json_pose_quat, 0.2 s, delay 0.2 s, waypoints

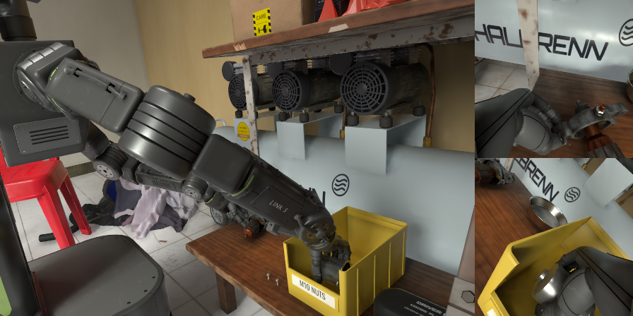R 441 -486 298, 0 0 -100, 96 27 0, 41, tips 13 11 104, 17 65 105, 4 64 105, -10 64 102, -23 66 91. L 508 -133 268, 13 -66 -74, -85 -46 26, 8, tips 13 -26 105, 20 -45 105, 5 -49 105, -9 -36 47, -18 -35 43. Camera -37 -863 727, 57 78 -26, 78 -61 -11
{"right": {"position": [0.441, -0.486, 0.298], "rotation": [0.002, -0.604, -0.797, -0.001], "gripper": 0.041, "thumb": [0.013, 0.011, 0.104], "index": [0.017, 0.065, 0.105], "middle": [0.004, 0.064, 0.105], "ring": [-0.010, 0.064, 0.102], "little": [-0.023, 0.066, 0.091]}, "left": {"position": [0.508, -0.133, 0.268], "rotation": [0.280, 0.822, -0.440, 0.228], "gripper": 0.008, "thumb": [0.013, -0.026, 0.105], "index": [0.020, -0.045, 0.105], "middle": [0.005, -0.049, 0.105], "ring": [-0.009, -0.036, 0.047], "little": [-0.018, -0.035, 0.043]}}

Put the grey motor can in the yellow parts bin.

{"right": {"position": [0.440, -0.486, 0.273], "rotation": [0.000, -0.604, -0.797, 0.000], "gripper": 0.027, "thumb": [0.011, 0.024, 0.103], "index": [0.017, 0.059, 0.104], "middle": [0.004, 0.059, 0.104], "ring": [-0.010, 0.062, 0.102], "little": [-0.023, 0.065, 0.091]}, "left": {"position": [0.508, -0.133, 0.267], "rotation": [0.285, 0.823, -0.437, 0.225], "gripper": 0.000, "thumb": [0.017, -0.041, 0.100], "index": [0.018, -0.039, 0.103], "middle": [0.005, -0.044, 0.104]}}
